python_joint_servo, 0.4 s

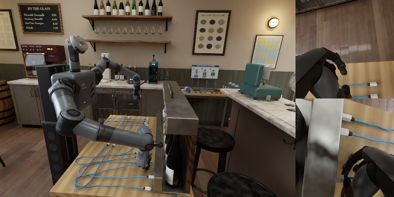R joints 48 64 -65 77 -90 68 -39, 563 -252 31, 30 61 -73, -45 -59 -67, 0, tips 14 40 106, 25 56 110, 6 45 63, -14 43 56. L joints 55 117 -80 103 -73 62 -61, 426 469 184, 36 -48 -80, 41 -69 60, 11, tips 17 -27 107, 26 -65 109, 6 -44 75, -13 -40 67. Torso joints 667. Base. Camera 600 -997 636, -7 96 -28, 100 8 2
right.servo_j([0.832, 1.124, -1.141, 1.341, -1.575, 1.187, -0.681])
right.gripper.move(0.000)
right.move_thumb(0.014, 0.040, 0.106)
right.move_index(0.025, 0.056, 0.110)
right.move_middle(0.006, 0.045, 0.063)
right.move_ring(-0.014, 0.043, 0.056)
left.servo_j([0.952, 2.041, -1.390, 1.803, -1.271, 1.089, -1.056])
left.gripper.move(0.011)
left.move_thumb(0.017, -0.027, 0.107)
left.move_index(0.026, -0.065, 0.109)
left.move_middle(0.006, -0.044, 0.075)
left.move_ring(-0.013, -0.040, 0.067)
torso.move(0.667)
base.move(0.000, 0.000, 0.000)

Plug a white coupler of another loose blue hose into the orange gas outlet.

right.servo_j([0.856, 1.088, -1.139, 1.284, -1.572, 1.198, -0.710])
right.move_thumb(0.019, 0.049, 0.101)
right.move_index(0.024, 0.039, 0.101)
left.servo_j([0.953, 2.023, -1.386, 1.789, -1.275, 1.097, -1.051])
left.move_index(0.026, -0.065, 0.110)
left.move_middle(0.006, -0.043, 0.075)
base.move(0.000, 0.000, -0.001)
